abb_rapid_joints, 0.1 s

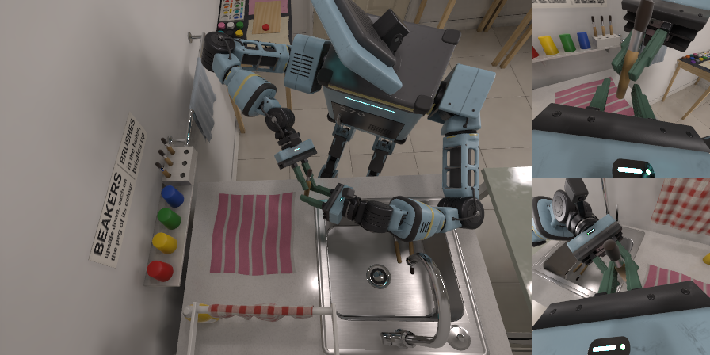R joints -29 132 62 128 63 -25 45, 488 -61 1172, 56 68 -46, 81 -55 18, 15. L joints 84 25 -52 99 110 -49 -53, 498 -57 1133, -2 -98 -21, -97 7 -23, 38. Torso joints 445. Base. Camera 837 79 1975, -35 -29 -89, -46 88 -11
T_ROB_R: MoveAbsJ [-28.8,132.2,62.4,128.0,62.6,-24.7,45.3], vmax, fine, tool0;
T_ROB_R: g_MoveTo 15.0;
T_ROB_L: MoveAbsJ [84.0,25.4,-52.2,98.6,109.6,-49.3,-52.9], vmax, fine, tool0;
T_ROB_L: g_MoveTo 37.9;
Set_torso [445.4];
Set_base [0.0,0.0,0.0];

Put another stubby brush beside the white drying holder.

T_ROB_R: MoveAbsJ [-26.8,130.2,61.6,129.6,64.1,-25.2,44.4], vmax, fine, tool0;
T_ROB_R: g_MoveTo 12.8;
T_ROB_L: MoveAbsJ [84.0,27.4,-51.6,99.6,110.6,-50.2,-52.6], vmax, fine, tool0;
